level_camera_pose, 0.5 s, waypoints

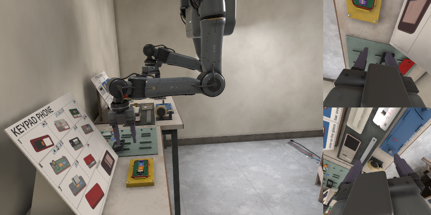R -71 238 1512, 0 100 0, 68 0 73, 94. L -154 352 936, 8 100 0, -100 8 -5, 52. Base. Camera 1213, -1 24 97, 100 5 0
R482560628500600500568500573094 L462588484508600500400508495052 B500500500

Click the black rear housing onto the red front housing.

R482559628 L448592500519598500402519494052
